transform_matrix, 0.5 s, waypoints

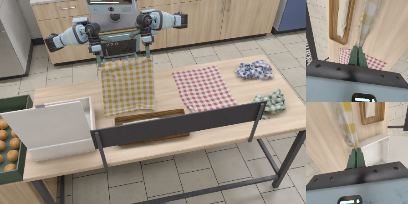R 551 -146 321, 41 1 -91, 91 0 41, 2. L 549 150 334, 40 0 -92, -92 1 -40, 2. Base. Camera 1962 -65 1386, -69 11 -71, 19 98 -3
right matrix: -0.002 0.913 0.407 0.551 1.000 -0.004 0.014 -0.146 0.014 0.407 -0.913 0.321; gripper: 0.002
left matrix: -0.009 -0.917 0.398 0.549 -1.000 0.010 0.000 0.150 -0.004 -0.398 -0.917 0.334; gripper: 0.002
base: 0.000 0.000 0.000

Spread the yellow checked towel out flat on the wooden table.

right matrix: 0.002 0.945 0.328 0.503 1.000 -0.005 0.009 -0.147 0.010 0.328 -0.944 0.279; gripper: 0.000
left matrix: -0.005 -0.946 0.324 0.502 -1.000 0.009 0.008 0.151 -0.011 -0.324 -0.946 0.292; gripper: 0.000
